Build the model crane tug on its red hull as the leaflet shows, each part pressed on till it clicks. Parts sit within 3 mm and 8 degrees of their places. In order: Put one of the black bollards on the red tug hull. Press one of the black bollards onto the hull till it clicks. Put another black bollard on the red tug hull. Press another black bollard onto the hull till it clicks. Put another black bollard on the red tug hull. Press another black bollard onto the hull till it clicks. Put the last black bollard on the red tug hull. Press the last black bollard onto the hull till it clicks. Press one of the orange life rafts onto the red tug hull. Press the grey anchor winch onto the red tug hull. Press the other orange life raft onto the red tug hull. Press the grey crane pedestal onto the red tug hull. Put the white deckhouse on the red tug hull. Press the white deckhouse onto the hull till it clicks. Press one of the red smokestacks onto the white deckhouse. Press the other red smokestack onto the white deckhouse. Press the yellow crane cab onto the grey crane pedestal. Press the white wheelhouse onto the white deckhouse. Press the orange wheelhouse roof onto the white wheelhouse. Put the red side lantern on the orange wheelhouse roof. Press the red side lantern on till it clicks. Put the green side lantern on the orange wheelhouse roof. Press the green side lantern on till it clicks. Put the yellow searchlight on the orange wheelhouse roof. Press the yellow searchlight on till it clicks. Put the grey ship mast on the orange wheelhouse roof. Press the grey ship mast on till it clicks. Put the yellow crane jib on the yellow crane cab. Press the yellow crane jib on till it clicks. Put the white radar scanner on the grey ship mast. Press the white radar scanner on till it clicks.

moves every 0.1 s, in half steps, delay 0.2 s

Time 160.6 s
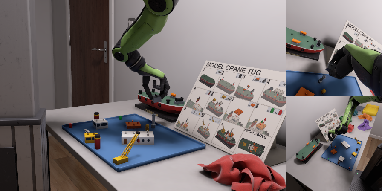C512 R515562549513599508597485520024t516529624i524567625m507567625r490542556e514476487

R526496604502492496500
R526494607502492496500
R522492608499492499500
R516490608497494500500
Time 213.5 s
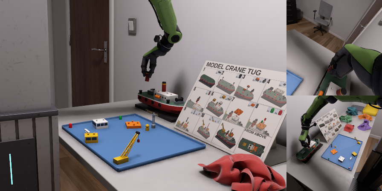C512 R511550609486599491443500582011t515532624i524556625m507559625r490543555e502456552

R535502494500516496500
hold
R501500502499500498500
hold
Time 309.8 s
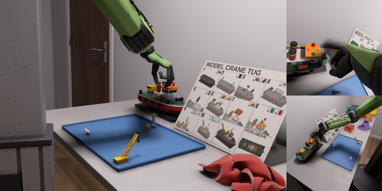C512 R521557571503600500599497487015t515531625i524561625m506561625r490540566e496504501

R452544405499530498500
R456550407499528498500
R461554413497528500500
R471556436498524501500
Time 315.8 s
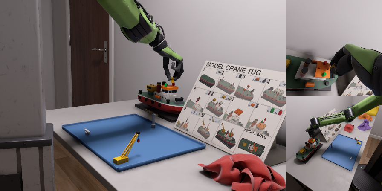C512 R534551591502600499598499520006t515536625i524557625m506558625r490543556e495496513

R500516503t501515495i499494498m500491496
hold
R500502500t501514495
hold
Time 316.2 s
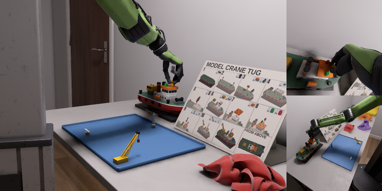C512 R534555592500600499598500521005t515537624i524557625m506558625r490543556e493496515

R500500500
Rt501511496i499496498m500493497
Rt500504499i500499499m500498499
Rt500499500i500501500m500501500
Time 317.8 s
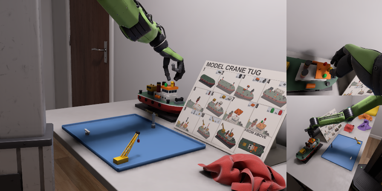C512 R536551592500600499599500516015t515532625i524562625m507562625r490540562e494495516

R502508499
R497508497
R497512497
R499516496
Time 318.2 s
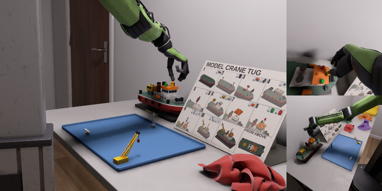C512 R539552592500600499599500515015t515531625i523562625m507562625r490540566e495493517

R501520494t500499500
R499524493
R498526491t500498500
R500528490497500500500
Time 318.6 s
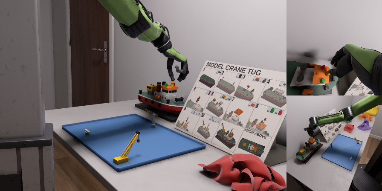C512 R539552592500600500599500515014t515533624i523562625m507562625r490540566e494493517

hold
R502528490t500496501
R502528490497500500500t501495502
Rt501495502
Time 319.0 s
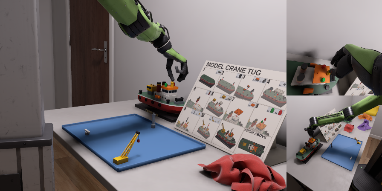C512 R539552592499600501599501515013t514534623i523562625m507562625r490540566e494493518

R502524490
R503508495t502494502
R503490497496502498500
R493470498496500495500t502494502
R476454496495494494500t501498501
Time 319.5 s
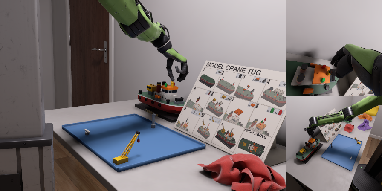C512 R539552593499600500599501515017t515530624i523562625m507562625r490540566e494493518

R452462498497482493500t499502500
R434480501499470493500t499504499
R427502502502464493500
R429512498501462494500
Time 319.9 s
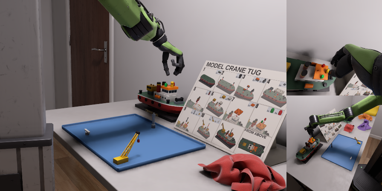C512 R530545592504600498596496526017t515530625i523562625m507562625r490540566e496497512

R426518491502462496500
R423518485500464497500
R422522476500464497500
R421526471500462497500
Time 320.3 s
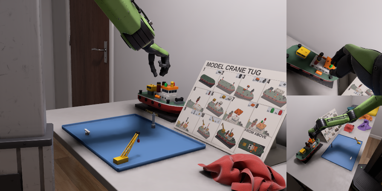C512 R518547591508600501587493548015t515532624i523562625m507562625r490540566e496502505

R420532464500462500500
R419536457498462501500
R421542446497462503500
R424548441497464503500
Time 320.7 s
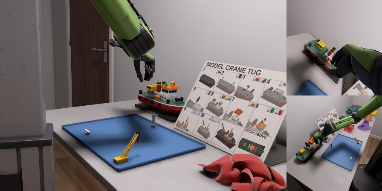C512 R502552584509600503571491570015t515532624i523562625m507562625r490540566e496508493

R431558440495466504500
R441566445495468504500
R460566463497476505500
R478558482498484504500
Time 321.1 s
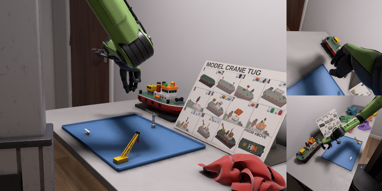C512 R487563572507600502551495586015t515532624i523562625m507562625r490540566e494513479

R488538494
hold
hold
hold
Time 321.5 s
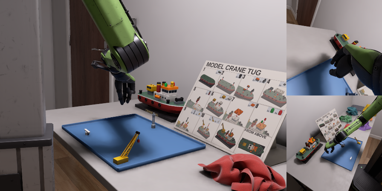C512 R483573568504600501542497591015t515532624i523562625m507562625r490540566e491516473

hold
R500500500
R500500500500500500500
R500502500
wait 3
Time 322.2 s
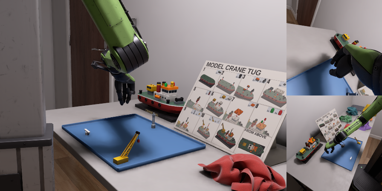C512 R483573568504600501542497591015t515532624i523562625m507562625r490540566e491516473

B500500495
B500500482
B500500463
B501500447
R503500497 B501500439
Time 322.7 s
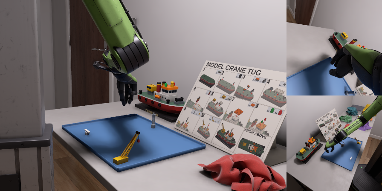C512 R487573566504600501545497589015t515532624i523562625m507562625r490540566e491516472

B501500439
B500500446
B500500461
B500500480
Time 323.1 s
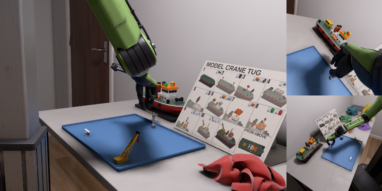C512 R508573551504600500559497581015t515532624i523562625m507562625r490540566e496516459

R499498502
R498498503
R498500503
hold
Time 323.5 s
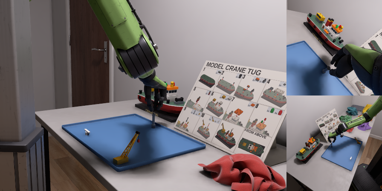C512 R513573546504600500563497577015t515532624i523562625m507562625r490540566e497516452

hold
R500530503500498503500t500499500i500501500m500501500
R499562504501496506500
R499572504
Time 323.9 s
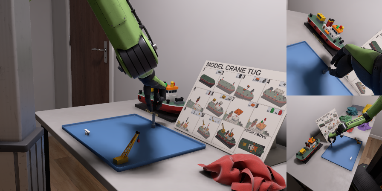C512 R513573546504600500563497578015t515532624i523562625m507562625r490540566e496516453

R500562503499498504500
R502548501
R501532498500500503500
R501516498
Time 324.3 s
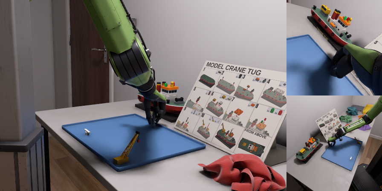C512 R513587547501600500562500579017t515531624i523563625m507563625r490540566e492518456

hold
hold
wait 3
R501498498
hold
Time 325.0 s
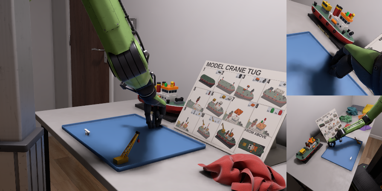C512 R513590547500600500562500579017t515531624i523563625m507563625r490540566e490519457

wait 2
Rt500505500i500496500m500495500
hold
Rt500505500m500495500
Rt499500500i500496500m500499500
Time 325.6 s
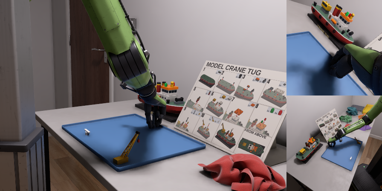C512 R513590547500600500562500579016t515531624i524562625m507562625r490540566e491519457

Rt500504499i500499500m500498499
Rt501508497i499498499m499496498r500500498
Rt502513496i499497498m499494497r500500497
Rt501512496i499496498
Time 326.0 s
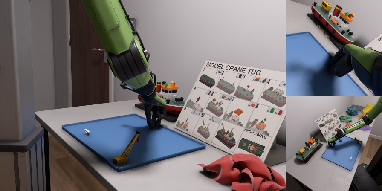C512 R513590547500600500562500579011t515533625i524559626m507559626r490540566e491519457

R502486501i499494498r500500497
R500464503500502497500t500510497r500500497
R504438511501504496500
R508420526502506494500t500508498i499495499m500495498r500500497
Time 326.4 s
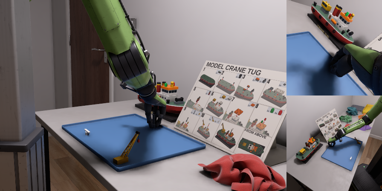C512 R513589547500600500562500579008t516536624i523560625m506558625r490541563e491519456

R514416548504508495500t500506498i500497499m500496499
R521424565504508495500r500501497
R526432576504506495500t500507498
R528434580504504495500
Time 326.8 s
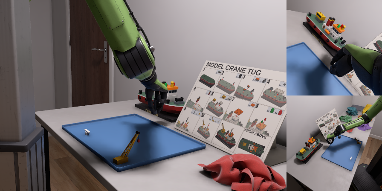C512 R515574552503600502565496576008t515535624i523559625m506558625r490541559e495517458

R529436581502506497500i499497499r500501499
R532438581500506497500
R532440584498506499500
R531440585497504500500
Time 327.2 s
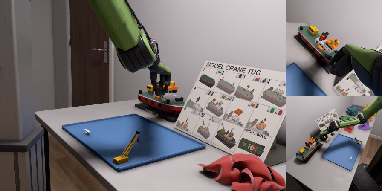C512 R521559571507600504568493572008t515535624i524559625m506558626r490542557e495513479

R528442586498504503500
R525446583496502505500t500509498i499496499m500495498r500501499
R520462574495498506500t500510497i499495499
R514488558496496505500
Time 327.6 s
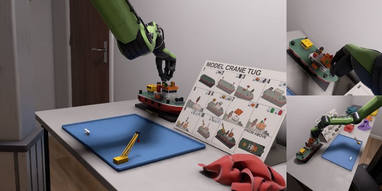C512 R527549586506600502571495571008t515535624i524559625m506558626r490542557e494507495

R508506536m500495497
R505506514502498501500i499495498
hold
R500500497
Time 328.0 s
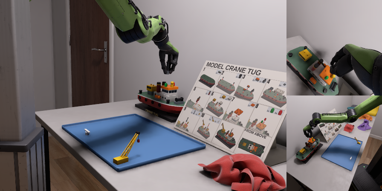C512 R529545599502600499570500572008t515536624i523559625m506558625r490543556e492497510

hold
R500514500t500515495i499493498m500492497
R500538500t501518493i499491497m500491496
R500550497500500503500t501519493
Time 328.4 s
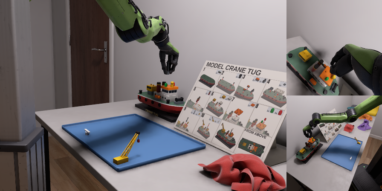C512 R530545599502600499569499572008t515535624i523559625m506558625r490543556e491497510

R498546499m499490496
R500532500502498501500
R500522500
R501512498
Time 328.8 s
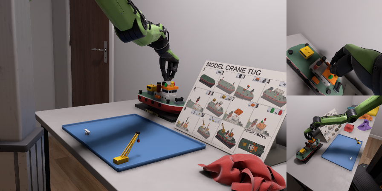C512 R530554599500600500569500572007t515536624i524558625m507558625r490543556e490497511

R500506500
hold
hold
hold
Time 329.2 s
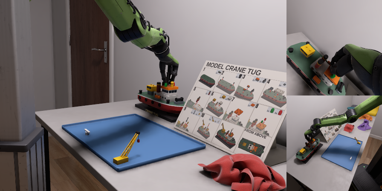C512 R530557599500600500569500573007t515536624i524558625m506558625r490543556e490497512

Rt500509497i499495498m500495498
Rt501500500i500500501m500499500
Rt500498500i500502500m500501500
Rt500498500i500503500m500503500
Rt500498499i500503499m500503499
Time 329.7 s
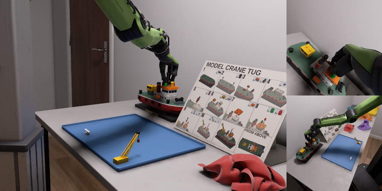C512 R530557599500600500569500573008t515535624i524559625m506558626r490543556e490497512

Rt500498500
Ri500501500m500502500r500499501
Rr500498505
R500484500500502500500t500499500r500497506
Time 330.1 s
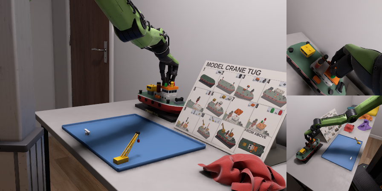C512 R530557599500600500569500573014t515533624i524562625m506561625r490543556e490497512

R501454498500506500500i499500500r500498507
R501432498500508500500r500499505
R500426497500508500500r500500504
R508442506
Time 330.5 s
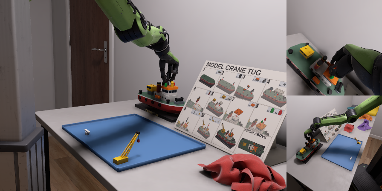C512 R530553599500600500570500571016t515531624i524562625m506563625r490540562e491497511

R524470518
R526494522
R515506514
R505508504
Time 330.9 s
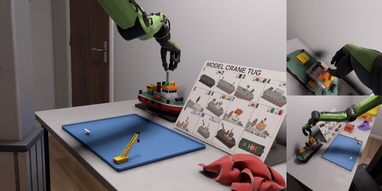C512 R532541600500600500573499569016t515531624i523563625m506563625r490540566e492494512

R501508496
R499510494
R501514496t500499501
R501520496
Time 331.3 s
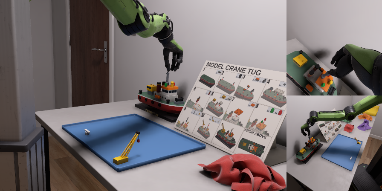C512 R534542602500600500572500569016t515532624i523563625m506563625r490540566e493491515

R502524494t499497501
R500528493t499495501
R502530491
R502532491t499493502
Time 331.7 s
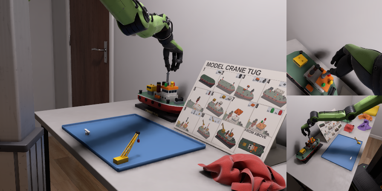C512 R534543602500600501572499569013t516535624i523563625m506563625r490540566e492492515

hold
Rt499492502
R504532491t499491503
Rt499490503
R505522494t499490503
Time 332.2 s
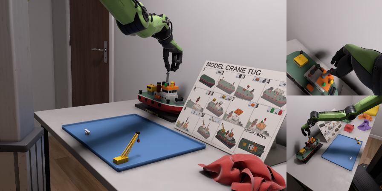C512 R534543602500600502572499569013t515534623i523563625m506563625r490540566e492492515

R504502498t499490502
R503492500t499490502
R503492500t499491501
Rt501503499
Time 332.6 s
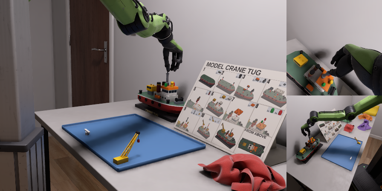C512 R534542602500600500572500569020t514527626i523563625m506563625r490540566e492491515

R498494496t501506498
Rt501507499
hold
R503494492497504500500t500494500i500508500m500508500
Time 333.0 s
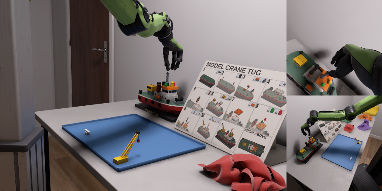C512 R534541602500600500572499569018t515529625i523563625m506563625r490540566e493492514

R504478478496510502500
R507470460499518502500
R513478442500528503500
R517490433502534504500
